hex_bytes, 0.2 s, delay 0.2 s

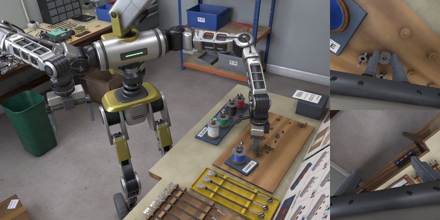R -347 577 805, 0 100 0, 92 0 40, 110. L 317 841 937, 0 100 0, 29 0 96, 27. Base. Camera 868, -4 56 83, 100 7 0

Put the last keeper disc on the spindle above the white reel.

80080080080080080000090C83C716800800800FF9800800800
